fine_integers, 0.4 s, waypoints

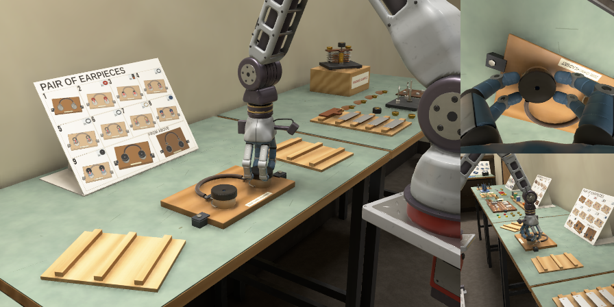R 379 -451 863, 0 0 -100, 74 68 0, 50, tips 19 -33 133, 18 33 133, -18 33 133, -18 -33 133. Camera 1047 502 1336, -49 -80 -34, -85 53 -2
37940,-45145,86281,-12614,-28733,-11,4988,1867,-3274,13285,1842,3315,13269,-1842,3307,13282,-1842,-3312,13302

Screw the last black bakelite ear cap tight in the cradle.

37920,-45121,86173,-11743,-29104,-12,4507,1867,-3136,13309,1842,2906,13226,-1842,2949,13229,-1842,-2974,13252
